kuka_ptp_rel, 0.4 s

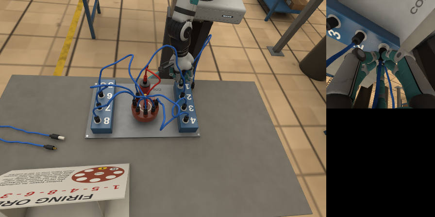R joints 19 29 125 28 31 157, 463 -75 918, 4 24 -97, -94 35 5, 18, tips 0 -17 146, 16 -5 147, 10 13 147, -10 14 146, -17 -5 147. Torso joints 755. Base. Camera 1036 -229 1537, -54 9 -84, -2 99 12

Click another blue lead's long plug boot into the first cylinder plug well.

GRIP(7.8)
SET_thumb({thumb_x 0.0, thumb_y 5.5, thumb_z 0.1})
SET_index({index_x -6.7, index_y 2.1, index_z 0.1})
SET_middle({middle_x -3.1, middle_y -4.1, middle_z 0.0})
SET_ring({ring_x 2.9, ring_y -3.0, ring_z 0.0})
SET_little({little_x 4.9, little_y 1.1, little_z 0.0})
